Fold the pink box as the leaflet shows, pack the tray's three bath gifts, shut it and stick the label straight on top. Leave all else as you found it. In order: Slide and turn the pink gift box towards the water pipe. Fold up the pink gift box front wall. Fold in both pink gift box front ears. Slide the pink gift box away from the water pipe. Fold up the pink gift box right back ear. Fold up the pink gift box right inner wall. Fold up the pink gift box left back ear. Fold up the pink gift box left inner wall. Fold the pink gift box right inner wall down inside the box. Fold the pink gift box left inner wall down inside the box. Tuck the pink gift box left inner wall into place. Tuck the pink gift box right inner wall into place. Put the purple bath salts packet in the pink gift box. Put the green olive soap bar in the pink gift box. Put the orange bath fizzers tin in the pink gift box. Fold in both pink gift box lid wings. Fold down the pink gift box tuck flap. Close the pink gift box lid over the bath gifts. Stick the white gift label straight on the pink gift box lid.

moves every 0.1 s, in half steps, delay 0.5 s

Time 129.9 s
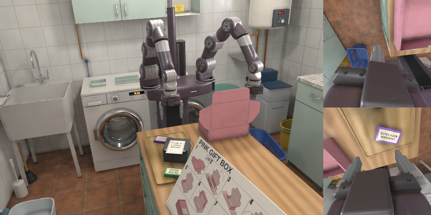C523 R504652568500600500400500494094e489538606 L622654598500600500401500511000e594543632

R473508491500436502500
R473506491500436502500
R473506491500434500500
R473506491500434500500
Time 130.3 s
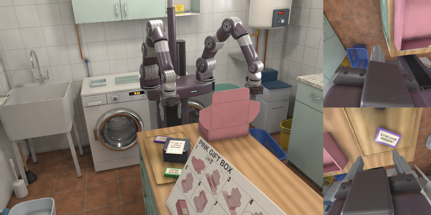C523 R502653567500600500403500475082e488539606 L622654598500600500401500511000e594543632

R473506491500434502500
R475504492500440502500
R485502494500462500500
hold
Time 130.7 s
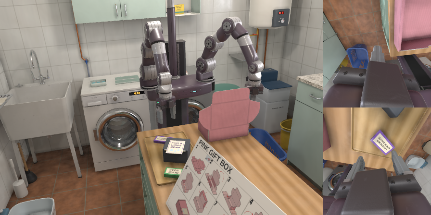C523 R497655565500600500425500434076e485540603 L622654598500600500401500511000e595543632

R498500501498498500500
hold
hold
R500528502
